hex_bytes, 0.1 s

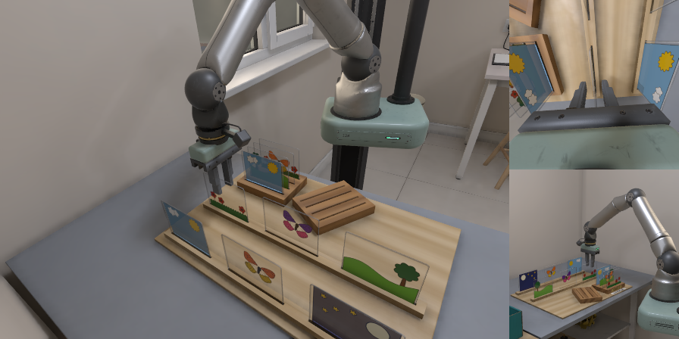R -107 385 540, 0 100 0, -62 0 -79, 28. Base. Camera 493, -5 54 84, 100 9 0

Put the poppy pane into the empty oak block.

800800800800800800FF2800800800
